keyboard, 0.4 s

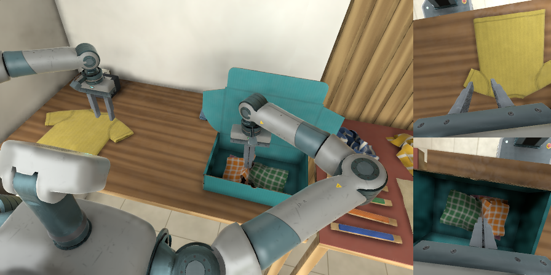R 180 770 648, 8 100 -2, -97 8 24, 2. L -383 727 846, 0 100 0, -97 0 25, 51. Base. Camera 840, 2 70 71, 100 -3 0

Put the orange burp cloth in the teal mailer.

R> a4 r13 w1 i1 j3 z2
